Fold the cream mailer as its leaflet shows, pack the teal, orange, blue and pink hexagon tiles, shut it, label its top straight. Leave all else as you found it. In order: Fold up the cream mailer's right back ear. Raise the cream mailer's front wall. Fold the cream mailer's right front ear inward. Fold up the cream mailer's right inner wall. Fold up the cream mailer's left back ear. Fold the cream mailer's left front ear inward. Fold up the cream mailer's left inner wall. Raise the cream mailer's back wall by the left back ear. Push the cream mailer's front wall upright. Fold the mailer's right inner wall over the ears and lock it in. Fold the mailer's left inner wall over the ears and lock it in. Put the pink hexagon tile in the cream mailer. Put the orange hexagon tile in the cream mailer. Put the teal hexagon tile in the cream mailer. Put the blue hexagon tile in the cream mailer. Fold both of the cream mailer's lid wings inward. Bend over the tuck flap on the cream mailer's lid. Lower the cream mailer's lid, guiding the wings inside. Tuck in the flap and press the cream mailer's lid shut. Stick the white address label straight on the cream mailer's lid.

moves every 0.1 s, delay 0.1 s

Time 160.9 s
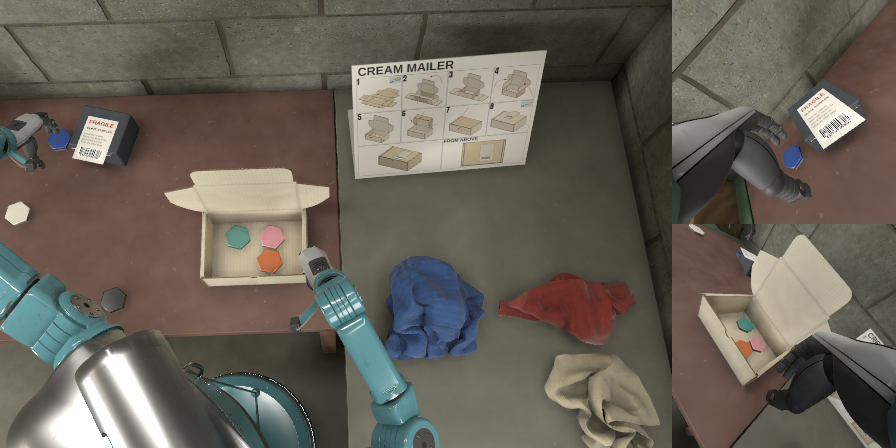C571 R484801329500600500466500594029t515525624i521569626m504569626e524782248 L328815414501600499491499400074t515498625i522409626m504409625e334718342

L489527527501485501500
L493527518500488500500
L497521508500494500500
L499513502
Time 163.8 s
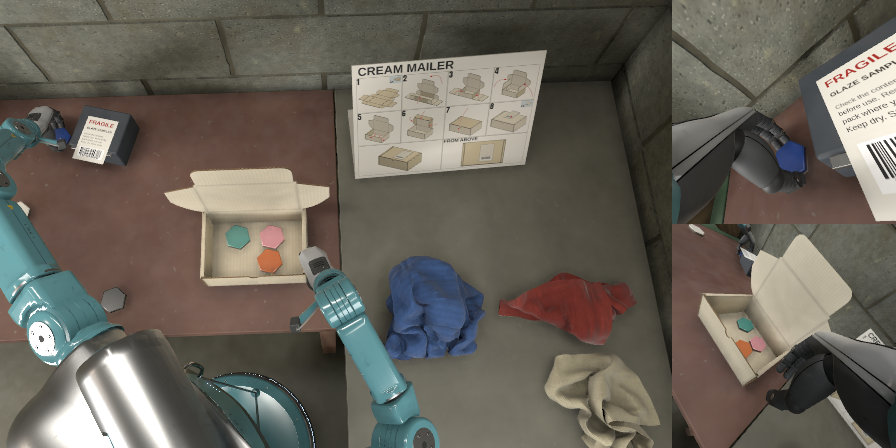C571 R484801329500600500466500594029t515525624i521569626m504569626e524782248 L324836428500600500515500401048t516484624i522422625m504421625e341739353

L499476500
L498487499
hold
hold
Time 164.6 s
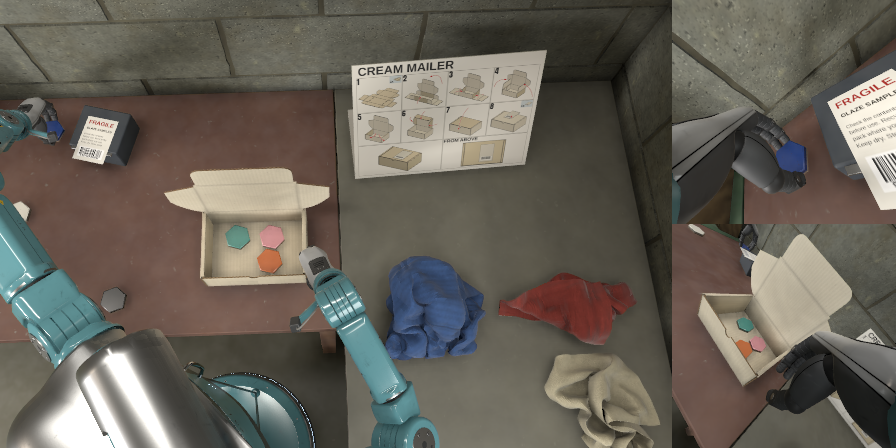C571 R484801329500600500466500594029t515525624i521569626m504569626e524782248 L324825427500600500511500401048t516484624i522422625m504421625e340731352

L506474484500512500500e492473485
L510477474500516500500
L514481462500518500500
L518490452500519500500
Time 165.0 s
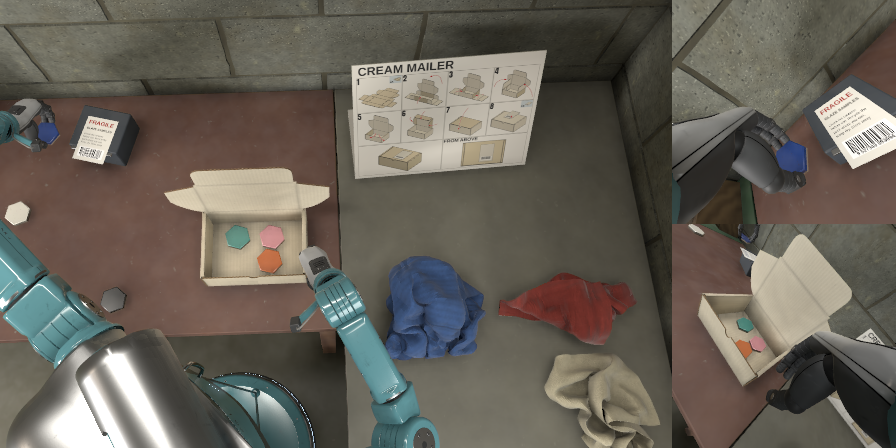C571 R484801329500600500466500594029t515525624i521569626m504569626e524782248 L328814416500600500488500401048t516484624i522422625m504421625e333717341

L521497449500520500500
L526500452499520500500
L531499456499520500500
L538499462499520500500
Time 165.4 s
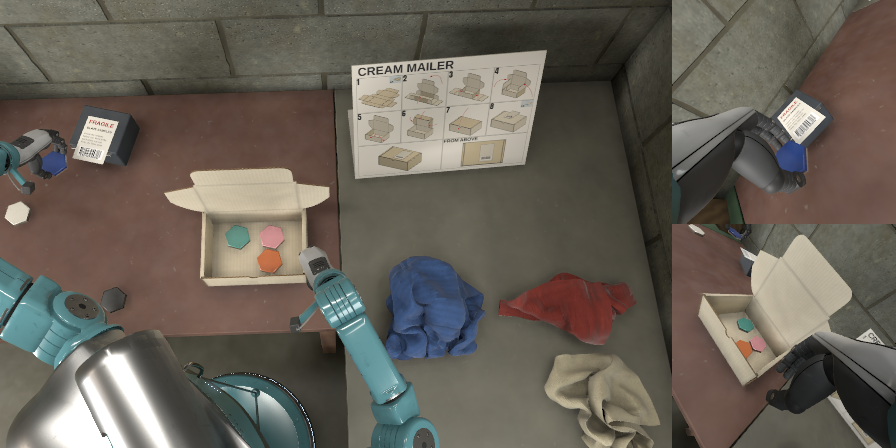C571 R484801328500600500466500594029t515525624i521569626m504569626e524782248 L339813395500600500460500408048t516484624i522422625m504421625e325712326

L543500466499520500500
L546501468499520500500
L546500468500520499500
L545500467500520499500
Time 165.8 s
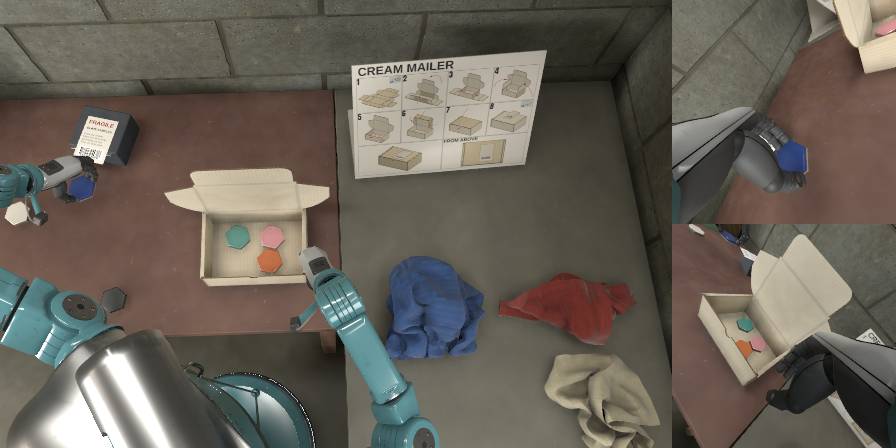C571 R484801329500600500466500594029t515525624i521569626m504569626e524782248 L355813382499600500438500422048t516484624i522422625m504421625e325710322

L545500467499520500500
L545500468499519500500
L545501468500519499500
L546501469500520499500
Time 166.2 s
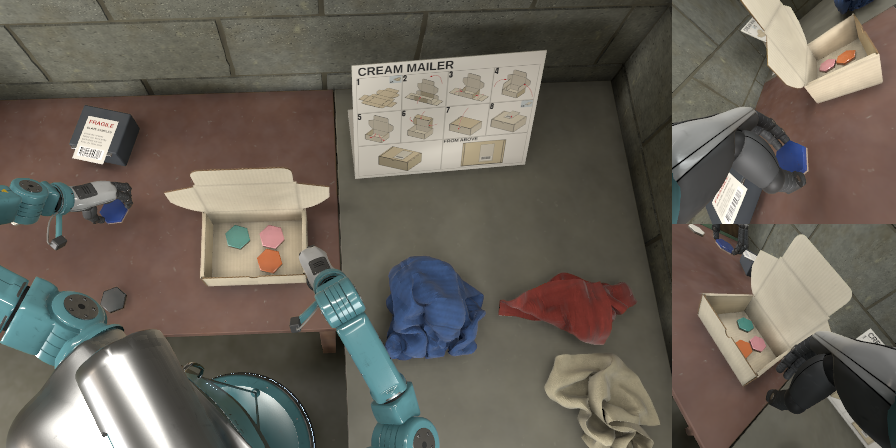C571 R484801329500600500466500594029t515525624i521569626m504569626e524782248 L377813366500600500416500446048t516484624i522422625m504421625e326708323

L547500472499518500500
L551501480499515500500
L554501487500512500500
L555501491500510500500
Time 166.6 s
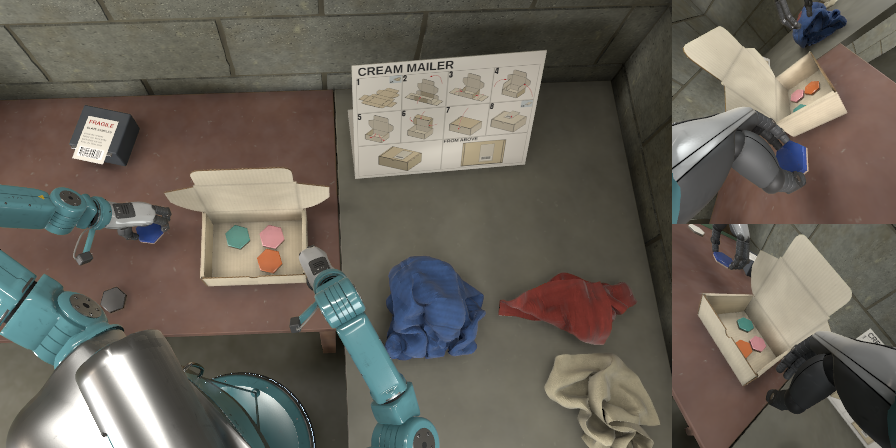C571 R484801329500600500466500594029t515525624i521569626m504569626e524782248 L398813357499600500406499467048t516484624i522422625m504421625e334709336

L554500490500507499500t500484497e530509538
L553500487e530513535
L550500486
L545500486500499499500
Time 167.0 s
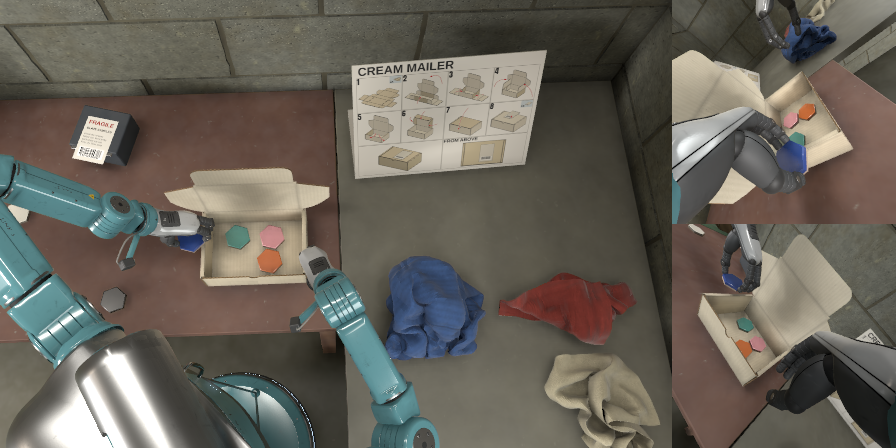C571 R484801328500600500466500594029t515525624i521569626m504569626e524782248 L421814351499600500404499473048t515484624i522422625m504421625e347714352

L542500487
L534510490e530524523
L524527493e531527523
Re500499499 L514542497e526537519
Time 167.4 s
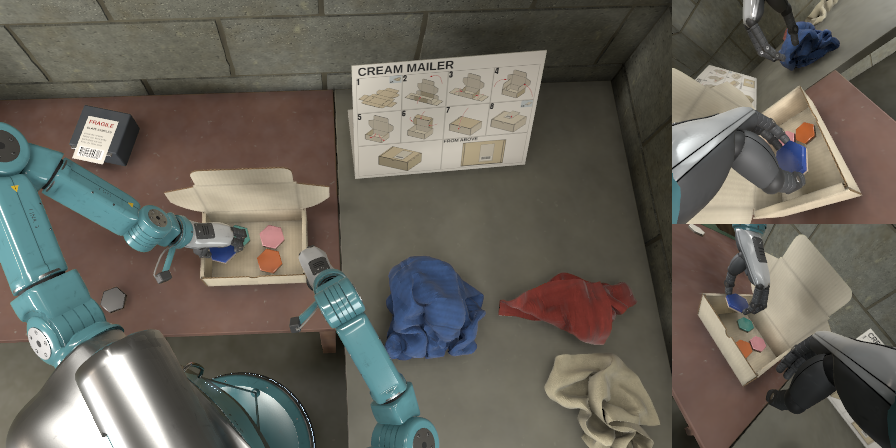C571 R484801328500600500466500594029t515525624i521569626m504569626e524782248 L435819347499600500404499472048t515484624i522422625m504421625e360724362

L506551500500499499500e522542514
L501545500e521532510
L500527500e522511507
L500512500e516501504
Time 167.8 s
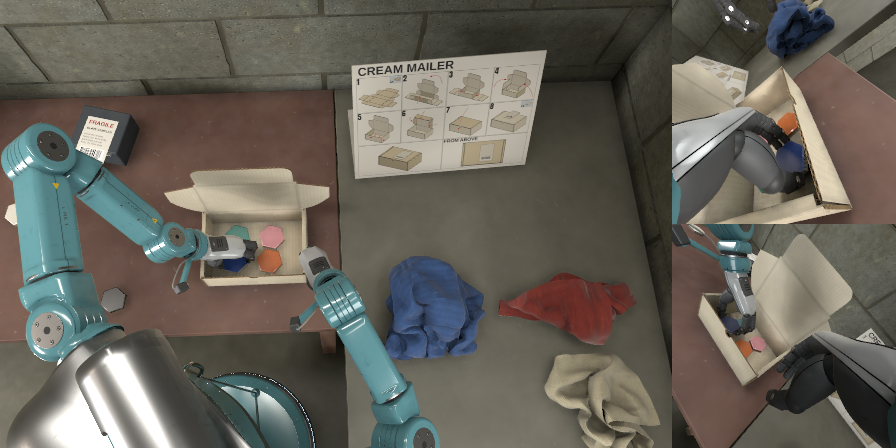C571 R484801329500600500466500594029t515525624i521569626m504569626e524782248 L436836346500600500404500471048t515484624i522422625m504421625e370736367

L499506500e513499502
Le508498501
L500500501
hold
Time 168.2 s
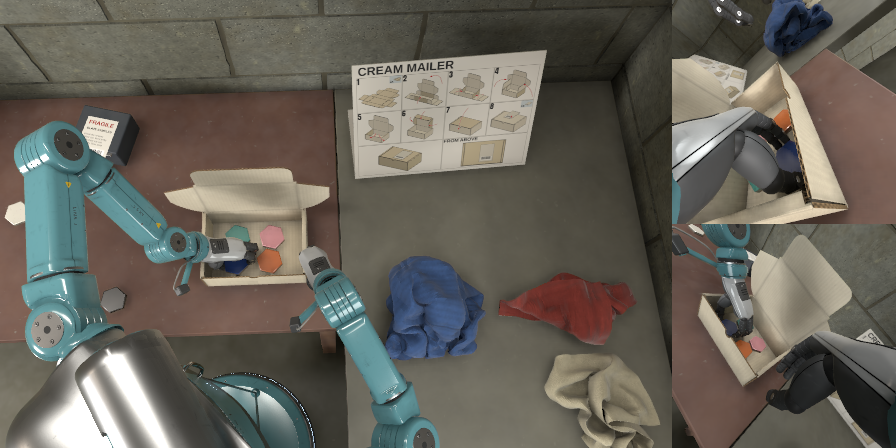C571 R484801329500600500466500594029t515525624i521569626m504569626e524781248 L436838346500600500404500471048t515484624i522422625m504421625e373735367

hold
hold
Lt501492499i499505499m500503499
Lt501500500i500501500m500501500
Lt500501500i500499500m500499500
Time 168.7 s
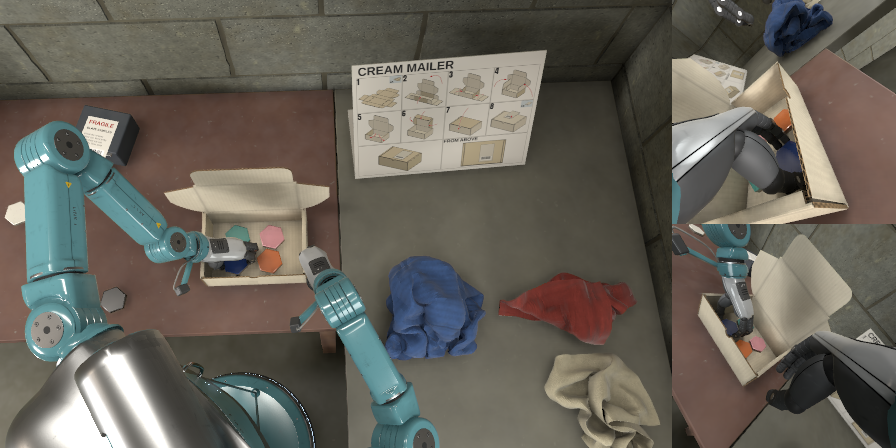C571 R484801328500600500466500594029t515525624i521569626m504569626e524782248 L436838346500600500404500471049t515485624i521421625m504421625e373735367

Lt500501500i500498500m500498500
Lt499501500i500497500m500497500
Lt500502500i500497500m500497500
Lt500504500i500496500m500496500
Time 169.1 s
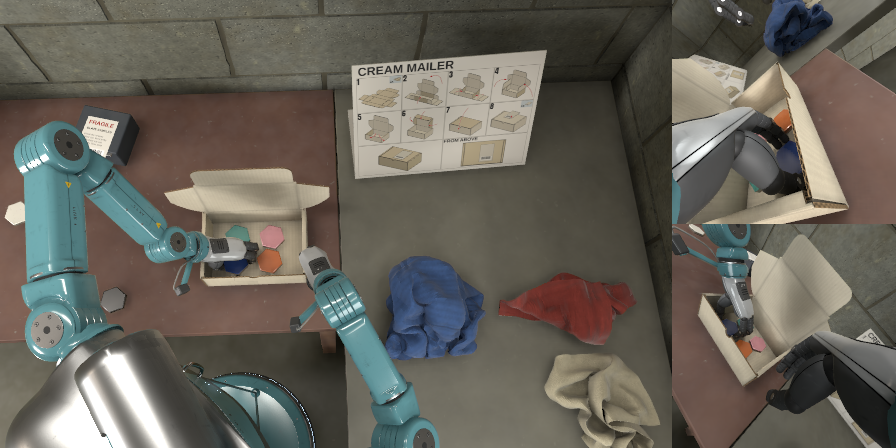C571 R484801328500600500466500594029t515525624i521569626m504569626e524782248 L436838346500600500404500471054t515487624i521419625m504418625e373735367

Lm500498500
Lm500499500
hold
L500495500t500503500i500498500m500497500
L500486500
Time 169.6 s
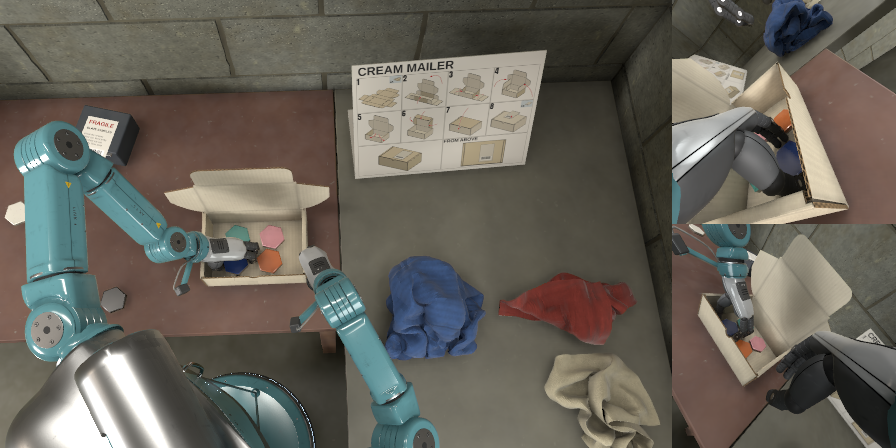C571 R484801328500600500466500594029t515525624i521569626m504569626e524782248 L436838346500600500404500471060t515491624i521415625m504416625e373734367

L500475500i500498500
L500464500
L501459501e494460490
L502458502e498456487
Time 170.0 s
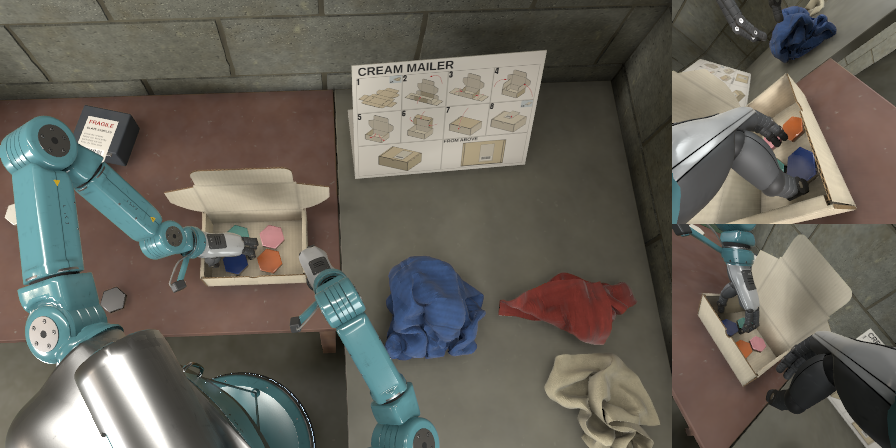C571 R484801329500600500466500594029t515525624i521569626m504569626e524782248 L436825346500600500404500471065t515493624i521413625m504413625e370722365

L509462503e507458487
L520468506500499500500
L522479507
L512490504500499500500
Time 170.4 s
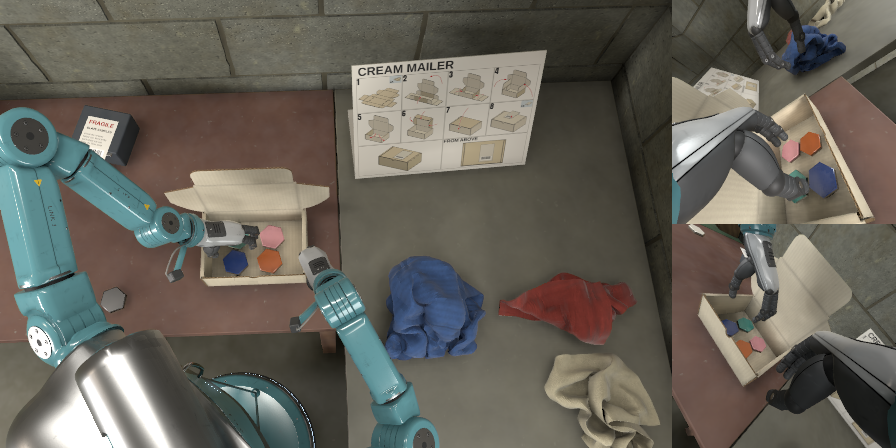C571 R484801328500600500466500594029t515525624i521569626m504569626e524782248 L442810348500600500404500470065t515493624i521413625m504413625e375707360

hold
hold
hold
B500499503
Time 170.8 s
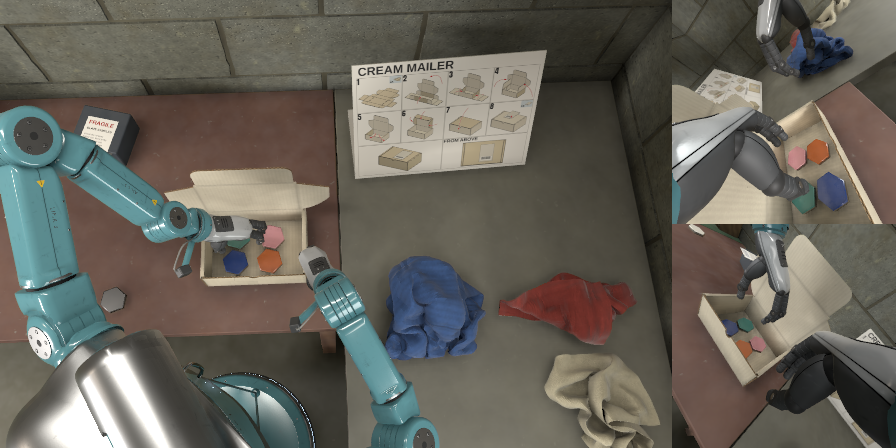C571 R484801329500600500466500594029t515525624i521569626m504569626e524782248 L443809349500600500405500470065t515493624i521413625m504413625e375706360

B500496511
L500500500 B500493524
B501489536
B501485547
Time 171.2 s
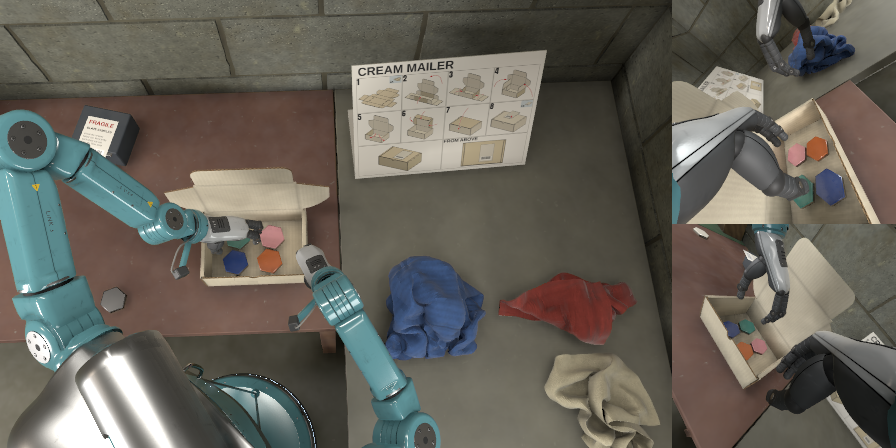C571 R482801330500600500463500593029t515525624i521569626m504569626e525782251 L441809349500600500406500466065t515493624i521413625m504413625e372707357

B501482556
B501480563
L500500500 B502478569
B502477573
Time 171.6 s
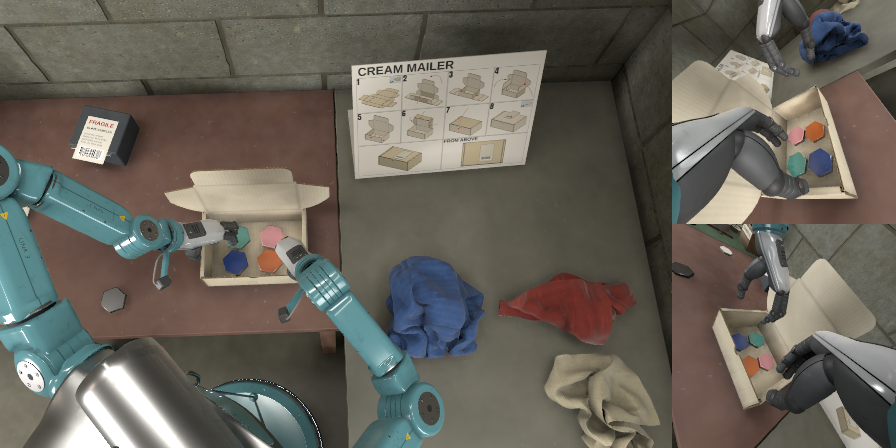C571 R470801335500600500445500584029t515525624i521569626m504569626e528782268 L426809345501600500414500449065t515493624i521413625m504413625e355707338

B502477574
B502477574
B502478571
B502480566
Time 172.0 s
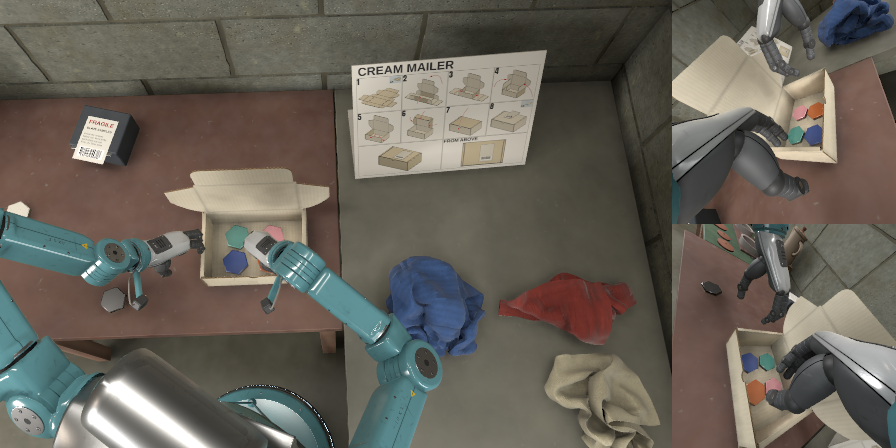C571 R455801338500600500428500569029t515525624i521569626m504569626e526782286 L410809338501600500428500430065t515493624i521413625m504413625e342707315

B502482560
B501484551
B501487541
B501490530
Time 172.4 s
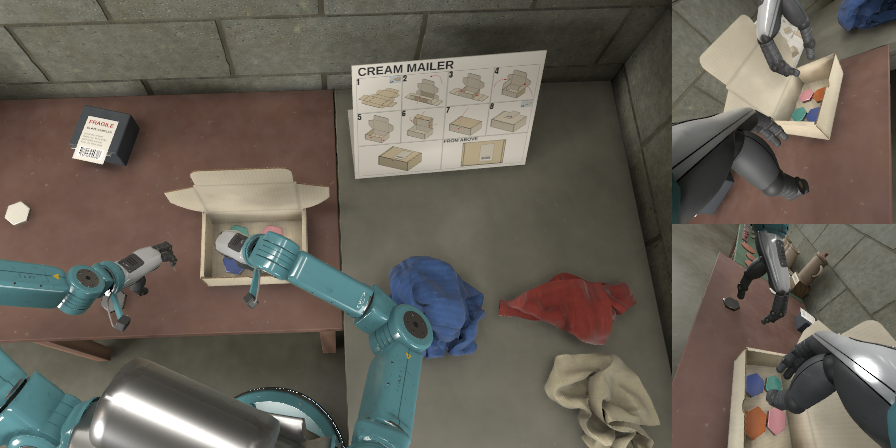C571 R443801338500600500417500555029t515525624i521569626m504569626e523782299 L398809330501600500442500419065t515493624i521413625m504413625e337707297

B500494519
hold
hold
hold
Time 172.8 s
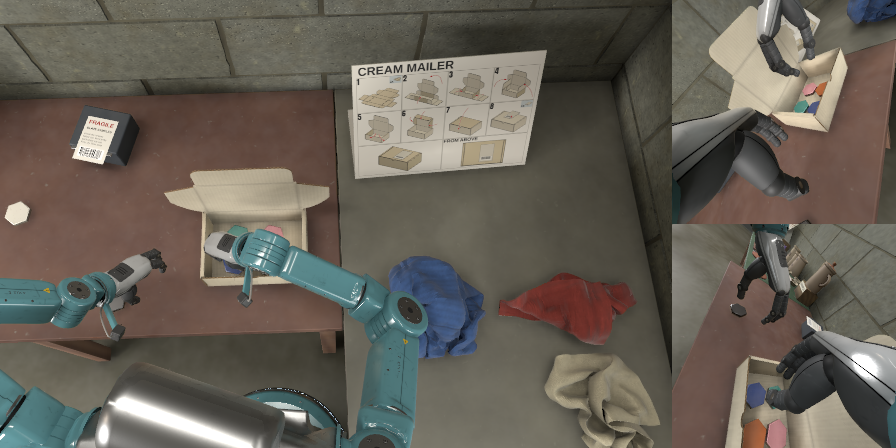C571 R440801337500600500414500551029t515525624i521569626m504569626e522782301 L396809328501600500446500416065t515493624i521413625m504413625e336707293

hold
hold
hold
L499500501
L496498503501499501500
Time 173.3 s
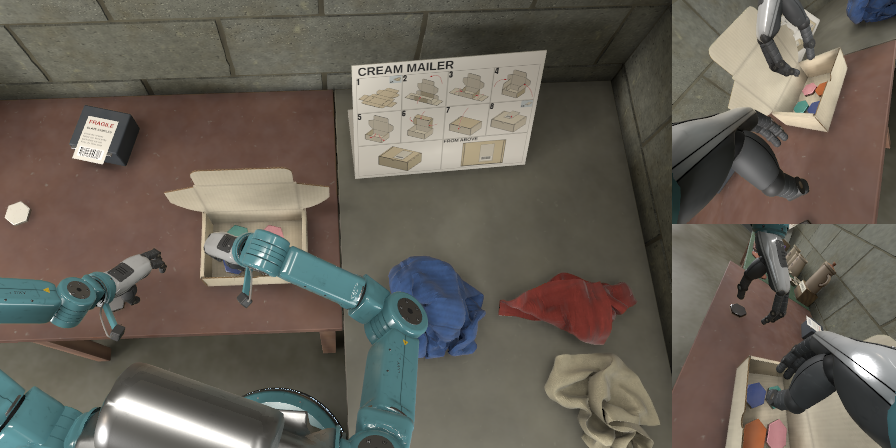C571 R440801337500600500414500551029t515525624i521569626m504569626e522782301 L396809328500600500445500416065t515493624i521413625m504413625e336707293

L490495508503498502500e494499492
L484492512506498504500e489501487
L478489516507497506500e486501483
L472485518508495507500e485501479
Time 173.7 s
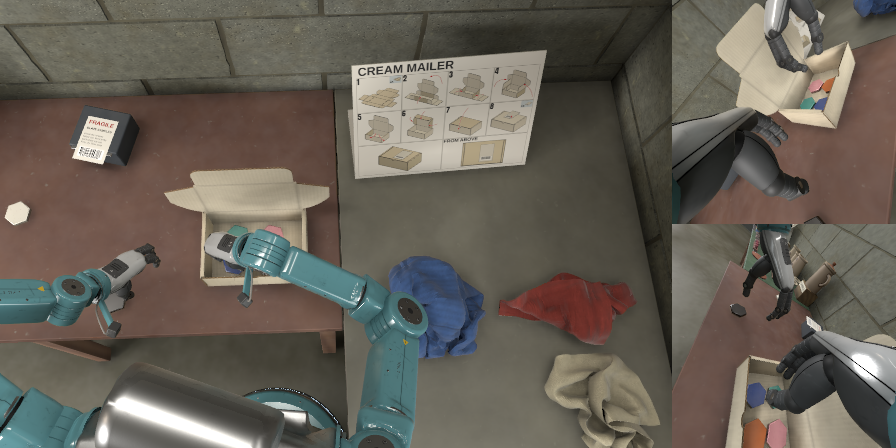C571 R440801338500600500414500551029t515525624i521569626m504569626e522782301 L391807332496600506448503415065t515493624i521413625m504413625e332707288

L467484518509495508500e483503475
L463483517508495509500e482507472
L462483515507494510500e479513470
L463484511506495510500e479517469
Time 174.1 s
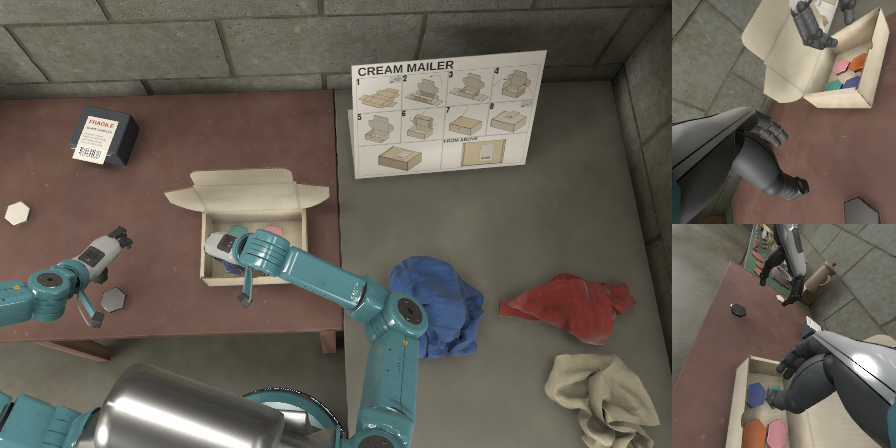C571 R440802337500600500414500551029t515525624i521569626m504569626e522782301 L378800339486598516453507412065t515493624i521413625m504413625e326708279

L465487506503497509500e481521470
L470490503500499508500e482527472
L478494500498501507500e484533477
L488498498497505506500e486537482
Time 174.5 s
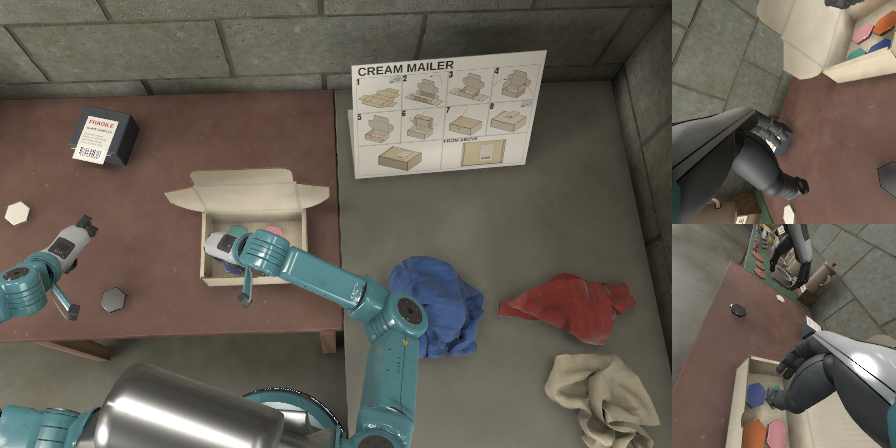C571 R440801337500600500414500551029t515525624i521569626m504569626e522782301 L362794343473594520457506410065t515493624i521413625m504413625e318717266

L498500497495510504500e490540489
L508501498494514503500e493543496
L518501499495519501500e496541503
L527499499496523500500e501539509
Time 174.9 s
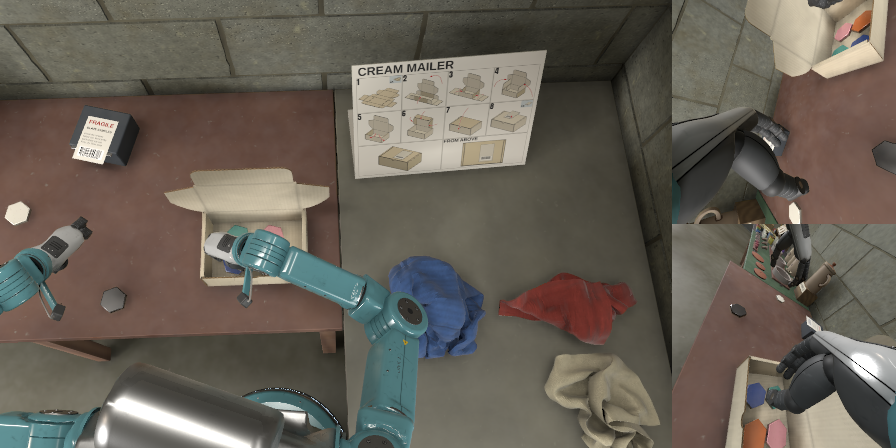C571 R440801337500600500414500551029t515525624i521569626m504569626e522782301 L361794342470594517445498416065t515493624i521413625m504413625e313734261

L532495499497526500500e504535515
L537493499499529500500e507531520
L538490500501530500500e509526522
L538488499502530500500e510522524
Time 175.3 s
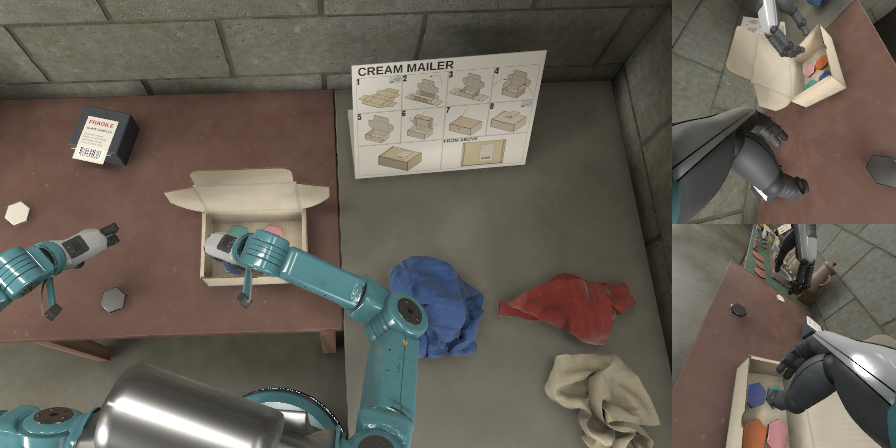C571 R440801338500600500414500551029t515525624i521569626m504569626e522782301 L377792341479595525415495448065t515493624i521413625m504413625e316752269

L536486498503529500500e511515525
L533486497504526500500e510512522
L528487497504523500500e509508519
L523489497504519500500e508505516
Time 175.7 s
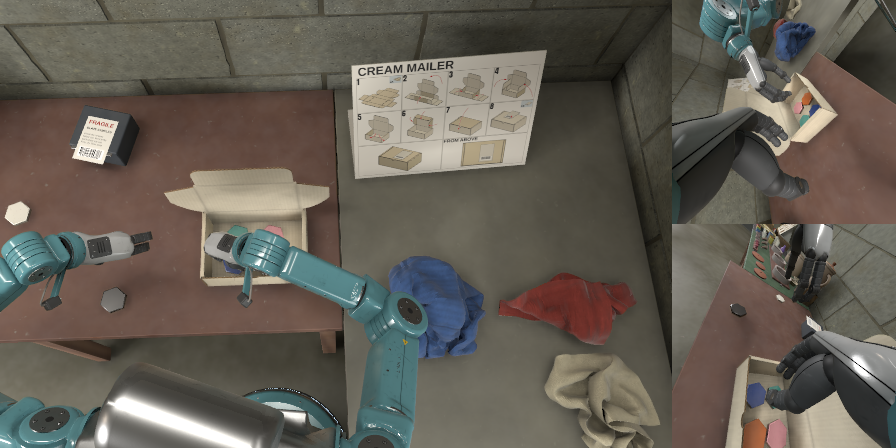C571 R440801338500600500414500551029t515525624i521569626m504569626e522782301 L391787341490593534402496481065t515493624i521413625m504413625e319756277

L517491497504514500500
L511494498502509500500
L505497499501505500500
hold
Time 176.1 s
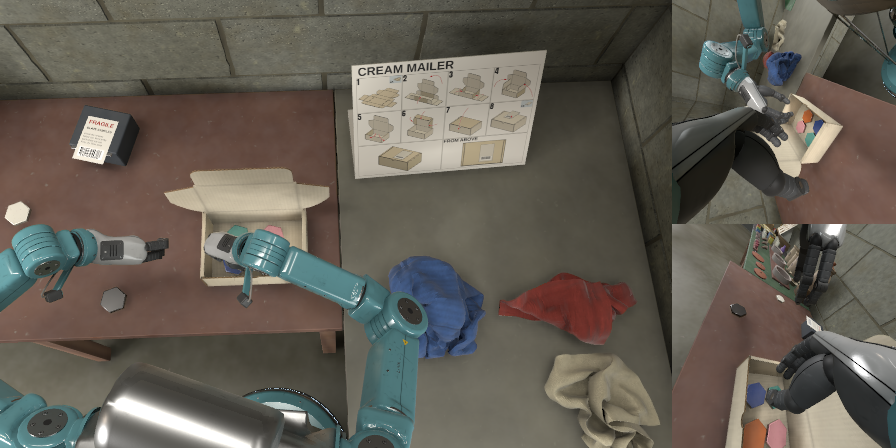C571 R440801338500600500414500551029t515525624i521569626m504569626e522782301 L399783340498591540400496504065t515493624i521413625m504413625e322758283

L500500500
hold
hold
R507496505502493499500t500494501i500505500m500505500 Lt500495500i500505500m500505500
R514493511504485497500t500491501i500509500m500509500
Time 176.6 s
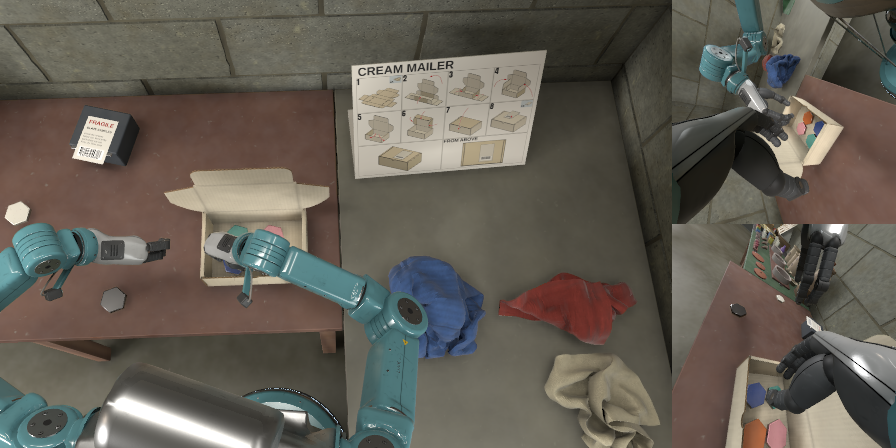C571 R440801338500600500414500550029t515525624i521569626m504569626e523781301 L399783340499591541400496505065t515493624i521413625m504413625e322758283

R517492513505482497500t500492500 Lt500495500i500505500m500505500
R517492512505482497500 Lt500496500i500505500m500505500
R517492512504483497500 Lt500496500
R518492513504483496500 Lm500501500
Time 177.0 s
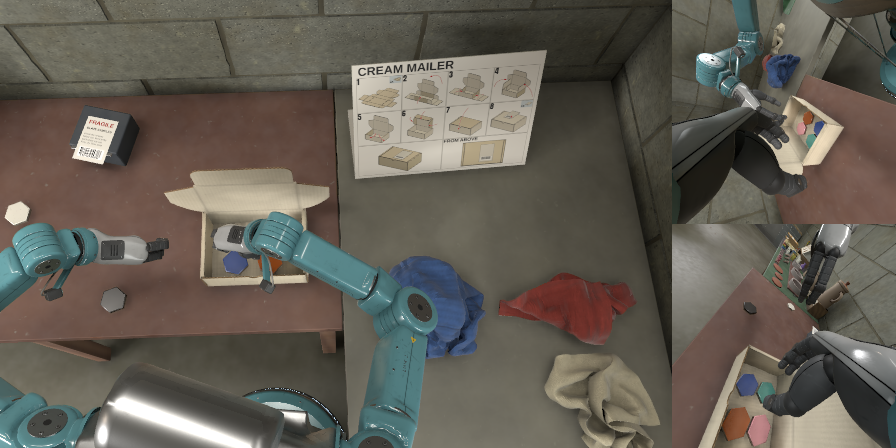C571 R447798343503600508404501526047t515516624i521578626m504578626e527776303 L399783340499591541400496505052t515487624i521420625m504420625e322758283

R519492513505482496500 Lt500488499i500508499m500504499
R519493512505482497500 Lt500499500i500501500m500501500
R519493512505482497500
R519492512505482496500 L501500501500501500500
